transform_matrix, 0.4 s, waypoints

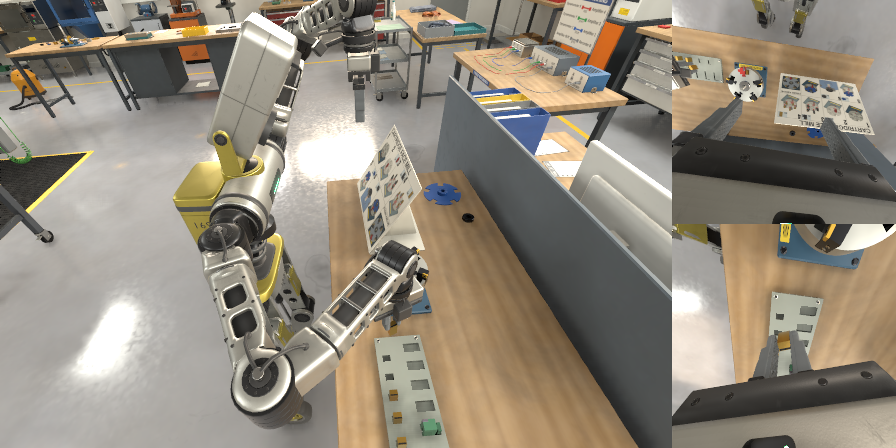R 388 -273 1044, 0 0 -100, 90 43 1, 17. L 329 89 1393, 0 0 -100, 0 100 0, 110. Base. Camera 325 -647 1688, -8 74 -67, 100 4 -7
right matrix: -0.430 0.903 0.005 0.388 0.903 0.430 0.003 -0.273 0.001 0.006 -1.000 1.044; gripper: 0.017
left matrix: -1.000 -0.001 -0.001 0.329 -0.001 1.000 -0.001 0.089 0.001 -0.001 -1.000 1.393; gripper: 0.110
base: 0.000 0.000 0.000

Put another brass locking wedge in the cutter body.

right matrix: -0.915 0.404 -0.005 0.395 0.404 0.915 0.000 -0.161 0.005 -0.002 -1.000 1.065; gripper: 0.000
left matrix: -1.000 -0.001 -0.001 0.329 -0.001 1.000 -0.002 0.090 0.001 -0.002 -1.000 1.393
